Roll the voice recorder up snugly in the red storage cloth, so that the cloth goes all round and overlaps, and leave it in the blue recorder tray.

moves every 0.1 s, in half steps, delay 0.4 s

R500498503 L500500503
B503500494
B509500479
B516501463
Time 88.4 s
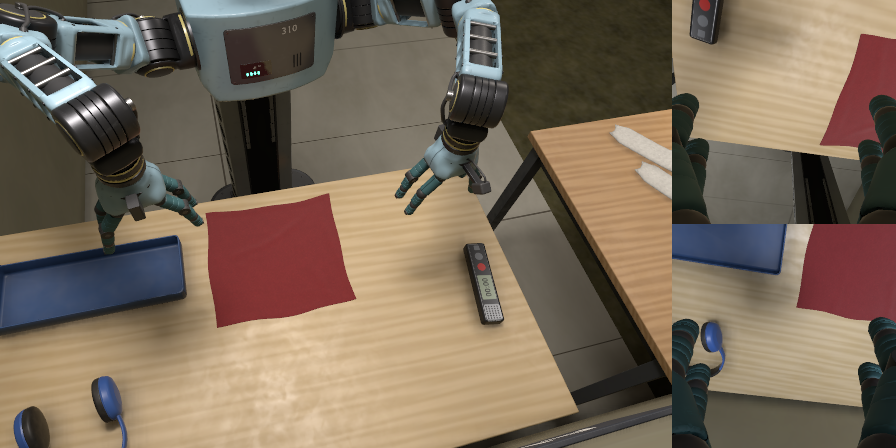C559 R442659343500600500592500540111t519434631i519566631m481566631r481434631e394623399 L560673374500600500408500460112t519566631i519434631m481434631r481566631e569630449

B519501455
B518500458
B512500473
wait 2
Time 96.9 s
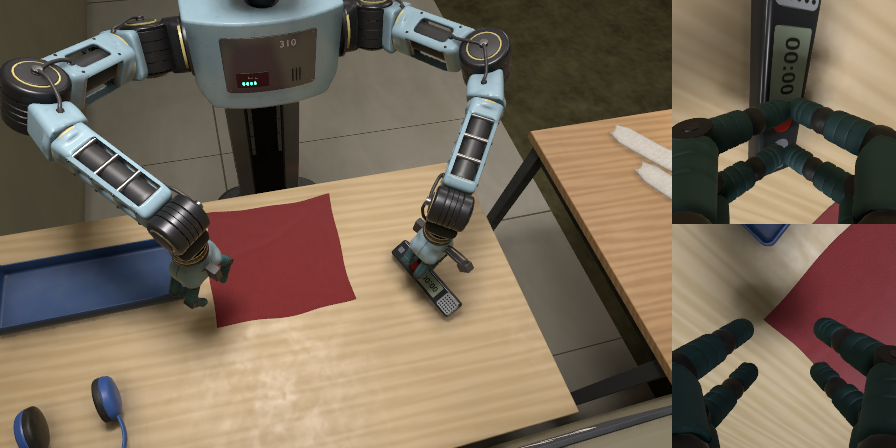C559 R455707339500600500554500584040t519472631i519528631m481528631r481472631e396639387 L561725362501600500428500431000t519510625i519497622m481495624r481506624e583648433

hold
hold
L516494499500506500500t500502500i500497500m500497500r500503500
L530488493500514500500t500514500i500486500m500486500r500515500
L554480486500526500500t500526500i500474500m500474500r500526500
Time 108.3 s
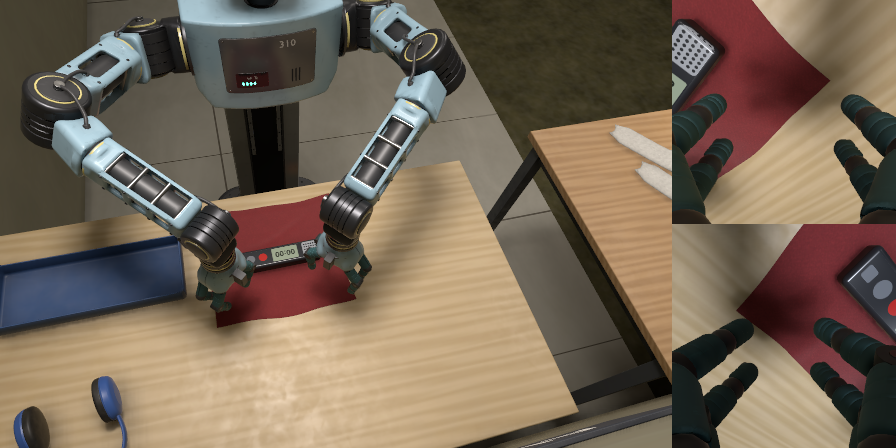C559 R465717341500600500554500584040t519472631i519528631m481528631r481472631e403642383 L517717353500600500584500446077t519547631i519453631m481453631r481547631e554638417

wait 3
R501512501 L501514504t500494500i500507500m500507500r500493500
R501532501 L503532506t500489500i500512500m500512500r500488500
R499558501499500501500 L506556508t500489500i500512500r500488500e507534490
R497574500 L507572510t500489500i500512500m500512500r500488500e513544490
R497578500 L507580510t500499500i500502500m500502500r500498500
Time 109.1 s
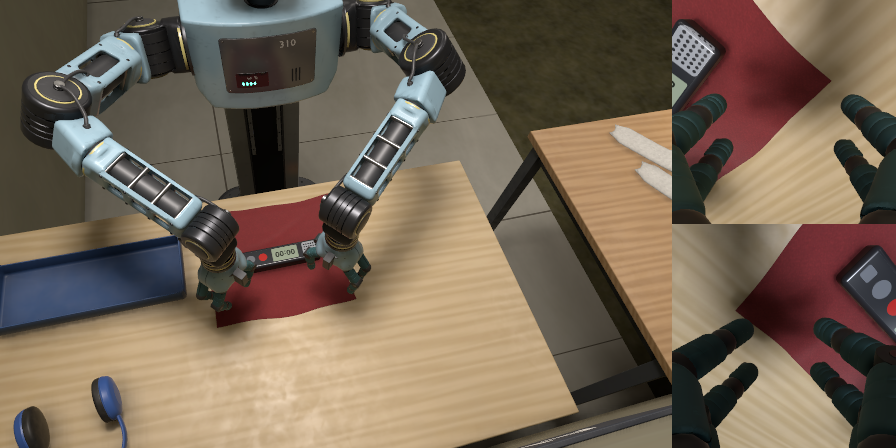C559 R465717341500600500554500584040t519472631i519528631m481528631r481472631e403642383 L517717353500600500584500446077t519546631i519453631m481453631r481547631e554638417

R499572501 L504574510t500492498i500512498m500512498r500488498
R499560501 L501560507t500495500i500505500m500505500r500495500
R500546503 L500546506t500495500m500505500
R500526503 L501526504t500491498i500514497m500514497r500486497
Lt500499500i500500501m500501500r500500501e504516499
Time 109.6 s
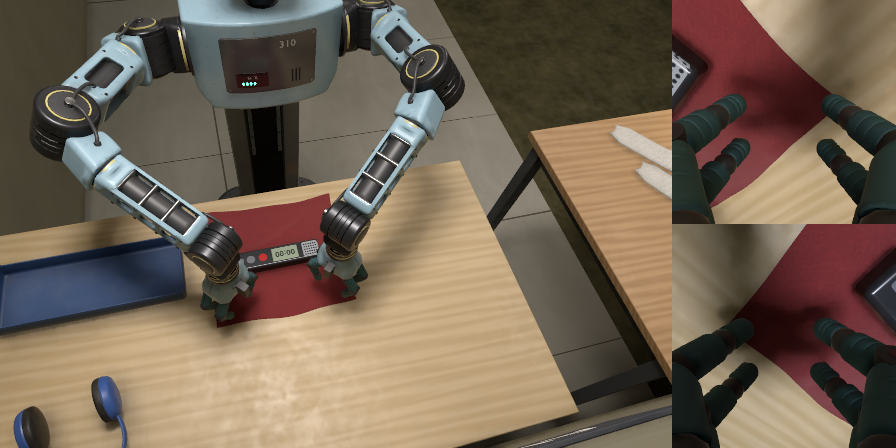C559 R465731341499600500554500584040t519472631i519528631m481528631r481472631e405647381 L518731354500600500584500446051t519534632i519467631m481466631r481533631e555645415

Lt500501500r500502500
L503504500501500501500t500504501i500494501m500495501r500507501
Lt500504501i500494501m500496501r500506501
Ri500501500 Li500494501m500496501r500505501
Li500495501
